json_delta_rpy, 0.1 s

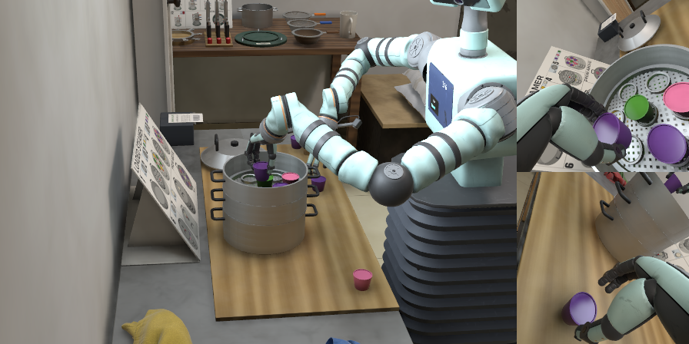R 351 -192 79, 0 0 -100, 61 79 0, 56, tips 12 5 105, 18 73 105, 3 73 105. L 544 93 229, -1 0 -100, -57 82 0, 34, tips 12 -15 104, 18 -61 106, 3 -61 106. Base. Camera 703 1670 999, -8 -89 -44, -100 9 1

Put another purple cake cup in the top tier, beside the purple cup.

{"right": {"position": {"x": 0.3, "y": 0.0, "z": -0.3}}, "left": {"position": {"x": 3.6, "y": 1.3, "z": -9.9}, "rotation": {"roll": -0.1, "pitch": -0.2, "yaw": 0.7}, "grip": 0.24}}
